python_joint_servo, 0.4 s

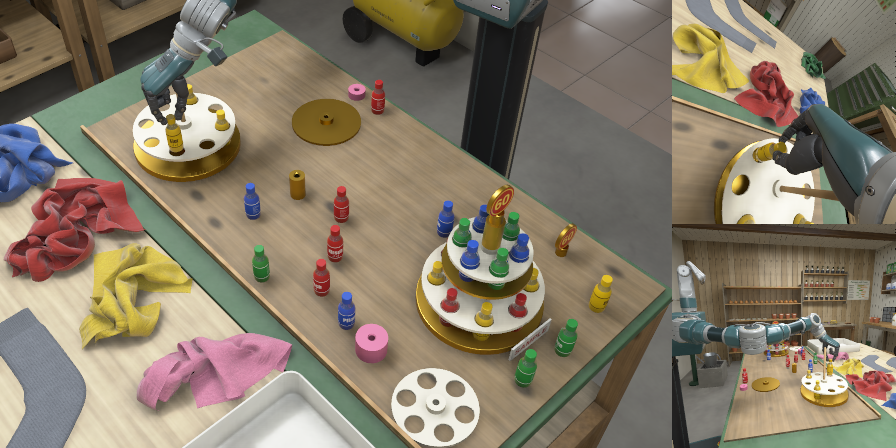R joints 85 42 -77 66 -125 72 -130, 729 -307 161, 0 0 -100, 91 -41 0, 5, tips 15 32 125, 15 60 126, 7 44 65, -10 42 58, -21 41 53. Torso joints 618. Base. Camera 1490 715 1193, -53 -42 -74, -62 78 0
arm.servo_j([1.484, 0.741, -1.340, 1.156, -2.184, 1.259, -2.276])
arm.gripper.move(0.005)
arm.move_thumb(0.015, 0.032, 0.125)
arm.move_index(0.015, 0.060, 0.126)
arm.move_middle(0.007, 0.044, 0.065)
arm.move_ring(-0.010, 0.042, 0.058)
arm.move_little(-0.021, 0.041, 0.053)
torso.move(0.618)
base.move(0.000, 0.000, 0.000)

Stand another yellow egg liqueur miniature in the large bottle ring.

arm.servo_j([1.476, 0.740, -1.342, 1.157, -2.188, 1.252, -2.271])
arm.gripper.move(0.000)
arm.move_thumb(0.016, 0.040, 0.123)
arm.move_index(0.016, 0.052, 0.124)
arm.move_ring(-0.011, 0.042, 0.057)
